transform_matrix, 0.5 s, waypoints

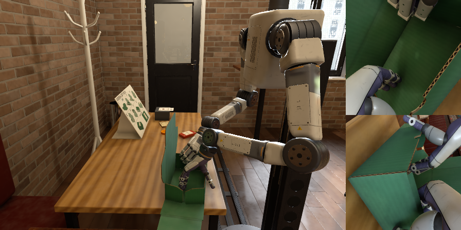R 373 -22 845, 61 -2 -79, 13 99 7, 13, tips 15 34 124, 21 62 125, 4 62 125, -13 61 122, -28 60 110. L 333 153 831, -16 31 -94, -90 35 27, 96, tips 14 17 121, 18 -107 123, 4 -106 125, -13 -107 122, -28 -105 102. Base. Camera 416 941 1413, 2 -94 -33, -100 -2 0
right matrix: -0.783 0.126 0.610 0.373 0.145 0.989 -0.019 -0.022 -0.605 0.073 -0.793 0.845; gripper: 0.013; thumb: 0.015 0.034 0.124; index: 0.021 0.062 0.125; middle: 0.004 0.062 0.125; ring: -0.013 0.061 0.122; little: -0.028 0.060 0.110
left matrix: -0.414 -0.897 -0.156 0.333 -0.882 0.353 0.313 0.153 -0.226 0.267 -0.937 0.831; gripper: 0.096; thumb: 0.014 0.017 0.121; index: 0.018 -0.107 0.123; middle: 0.004 -0.106 0.125; ring: -0.013 -0.107 0.122; little: -0.028 -0.105 0.102
base: 0.000 0.000 0.000

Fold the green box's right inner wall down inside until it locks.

right matrix: -0.732 0.152 0.664 0.375 0.153 0.987 -0.058 -0.022 -0.664 0.059 -0.745 0.839; gripper: 0.020; thumb: 0.015 0.029 0.125; index: 0.022 0.065 0.126; middle: 0.004 0.065 0.126; ring: -0.013 0.066 0.121; little: -0.027 0.066 0.109
left matrix: -0.421 -0.880 -0.221 0.331 -0.877 0.332 0.349 0.161 -0.234 0.340 -0.911 0.812; gripper: 0.087; thumb: 0.016 0.005 0.124; index: 0.024 -0.095 0.127; middle: 0.004 -0.107 0.125; ring: -0.013 -0.107 0.121
